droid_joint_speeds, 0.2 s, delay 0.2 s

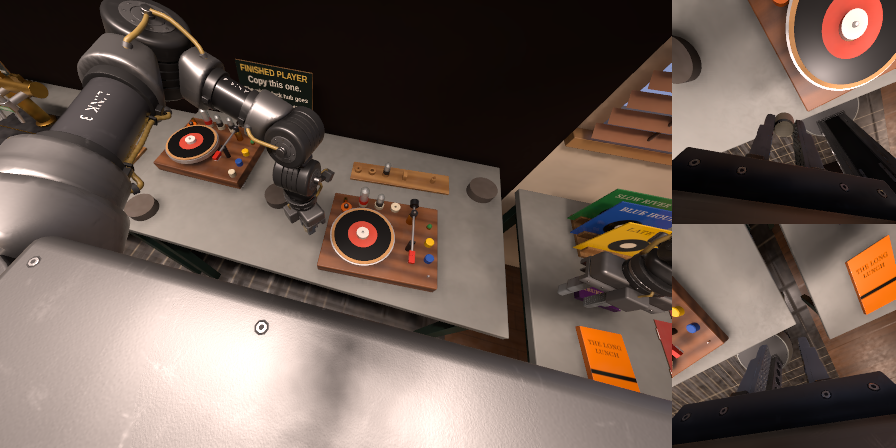R joints 110 72 -122 132 -76 -4 -15, 348 -429 252, 0 0 -100, -29 -96 0, 38. L joints 93 22 -117 123 -67 -12 -32, 401 168 183, 1 1 -100, -64 -76 -1, 25. Torso joints 875. Base. Camera 114 17 753, 47 12 -87, 25 -97 0

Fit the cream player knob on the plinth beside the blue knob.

[0.00, 0.02, 0.00, -0.01, 0.00, 0.00, -0.03, 0.66, 0.00, -0.02, 0.00, 0.00, -0.01, 0.00, 0.02, 1.00, 0.000, 0.000, 0.000, -0.12]
